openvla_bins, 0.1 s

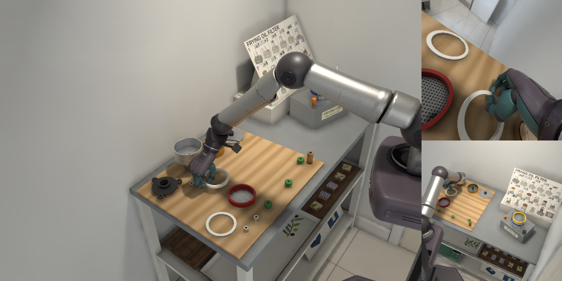R -20 164 1275, 8 80 59, -76 44 -49, 0, tips 18 34 107, 19 53 108, 7 43 65, -10 41 58, -21 40 52. Base. Camera 1769, -8 -81 -59

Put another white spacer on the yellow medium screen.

128 128 128 128 128 128 0 128 128 128 128 128 128 128 128 128 128 128 128 128 128 128 128 128 128
